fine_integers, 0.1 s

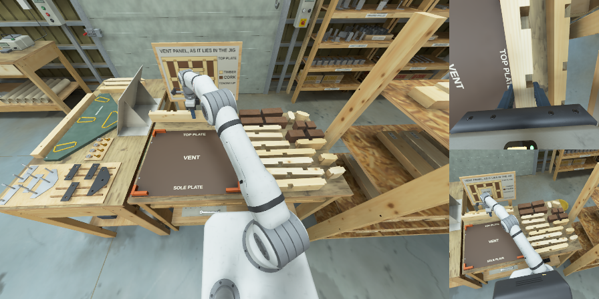R 731 304 136, 2 0 -100, 100 -3 2, 37. Base. Head -2 52. Camera -1 147 718, 61 -2 -79, -4 -100 0
73130,30379,13604,22481,21732,284,3732,0,0,0,-366,9074

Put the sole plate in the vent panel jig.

67656,30187,14369,22528,21777,186,2614,-4,-1,-1,-362,9048
